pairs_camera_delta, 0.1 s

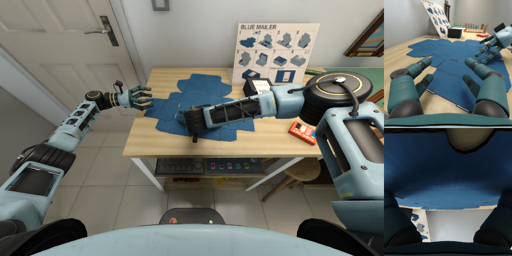R 37 -44 605, 11 -10 99, -98 -15 10, 112, tips 17 -95 112, 19 94 113, -19 93 114, -19 -95 113. L -205 -149 620, 95 -14 27, 28 76 -58, 60, tips 19 38 131, 19 -38 131, -19 -38 131, -19 38 131. Base. Head 0 53. Camera 1268, 0 -60 -80

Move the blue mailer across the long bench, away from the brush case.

R: position x=-7 y=+32 z=-16 rotation rx=+0.0 ry=-0.8 rz=-2.9 thumb thumb_x=+2 thumb_y=+1 thumb_z=+1 index index_x=+0 index_y=+1 index_z=-1 middle middle_x=+0 middle_y=+1 middle_z=-1 ring ring_x=+0 ring_y=+0 ring_z=+0 | L: position x=+0 y=+1 z=+2 rotation rx=-0.1 ry=-0.2 rz=+0.0 grip=+1 thumb thumb_x=+0 thumb_y=+0 thumb_z=+0 index index_x=+0 index_y=+0 index_z=+0 middle middle_x=+0 middle_y=+0 middle_z=+0 ring ring_x=+0 ring_y=+0 ring_z=+0 | base forward=+0 left=+0 turn_left=+0.0
